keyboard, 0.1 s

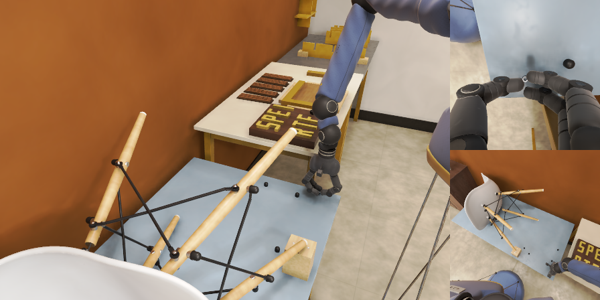R 372 863 1107, 1 100 0, -85 1 53, 1, tips 0 -13 159, 15 12 161, -15 8 159. Base. Camera 889, 0 51 86, 100 0 0

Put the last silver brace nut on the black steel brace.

> a1 r4 s1 x1
